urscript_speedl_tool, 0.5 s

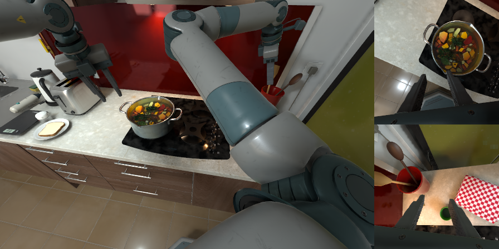R 390 293 622, 41 91 10, -33 25 -91, 58. L -283 283 450, 5 96 26, 90 -16 40, 48. Camera 616, 0 70 72, 100 0 0

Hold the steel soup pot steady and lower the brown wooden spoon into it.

speedl(in_tool([0.055, -0.095, 0.121, 0.34, 0.26, -0.54]), a=5) # right
rq_move(163) # right
speedl(in_tool([0.100, -0.060, 0.113, -0.17, 0.21, 0.18]), a=5) # left
rq_move(187) # left
